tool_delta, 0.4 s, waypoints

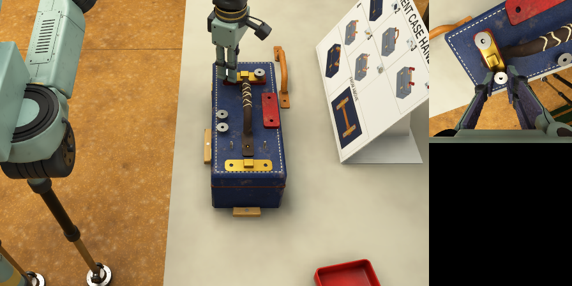R 27 674 750, 0 100 0, -41 0 -91, 23. Base. Camera 1639, -1 78 62, 100 1 0

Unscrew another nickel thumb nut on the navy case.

R500500500500500452515 B500500500
